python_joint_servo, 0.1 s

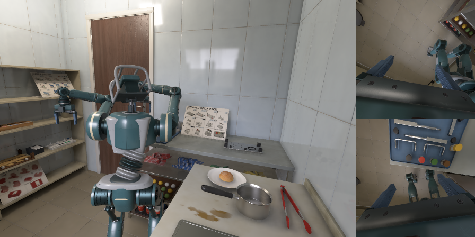R joints 130 10 -99 78 -51 97 -113, 417 4 259, 0 0 -100, 0 -100 0, 110. L joints 110 0 58 122 55 103 48, 155 472 211, 0 0 -100, 0 -100 0, 110. Torso joints 266. Base. Camera -1015 -258 519, 98 -2 -22, -2 -100 3
right.servo_j([2.271, 0.175, -1.727, 1.364, -0.893, 1.693, -1.966])
right.gripper.move(0.110)
left.servo_j([1.927, 0.003, 1.018, 2.131, 0.963, 1.804, 0.833])
left.gripper.move(0.110)
torso.move(0.266)
base.move(0.000, 0.000, 0.000)

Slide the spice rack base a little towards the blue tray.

right.servo_j([2.272, 0.175, -1.727, 1.365, -0.892, 1.693, -1.965])
left.servo_j([1.928, 0.004, 1.018, 2.131, 0.962, 1.804, 0.832])
base.move(0.004, -0.011, 0.019)
